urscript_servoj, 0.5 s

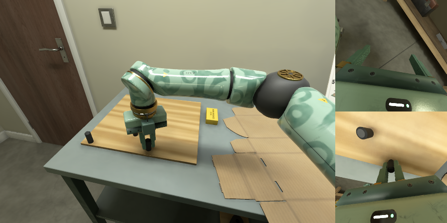R joints 112 16 -94 83 -118 108 28, 564 -46 886, 0 0 -100, 7 -100 0, 17. L joints 0 24 -46 32 78 -77 43, -113 357 383, -86 -8 -51, -27 91 31, 110. Torso joints 188. Base. Head -14 34. Camera 222 -22 1238, 80 -20 -56, -25 -97 0
servoj([1.9562, 0.2742, -1.6359, 1.4459, -2.0654, 1.8866, 0.4934]) # right
rq_move(216) # right
servoj([-0.0048, 0.4264, -0.8090, 0.5627, 1.3550, -1.3377, 0.7556]) # left
rq_move(0) # left
set_torso([0.188])
set_base([0.000, 0.000, 0.0000])
set_head([-0.2483, 0.5992])

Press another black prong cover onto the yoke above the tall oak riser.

servoj([2.0202, 0.2665, -1.6270, 1.4238, -2.0335, 1.9382, 0.4540]) # right
rq_move(254) # right
servoj([-0.0046, 0.4260, -0.8090, 0.5617, 1.3549, -1.3371, 0.7548]) # left
set_base([0.000, 0.000, 0.0002])
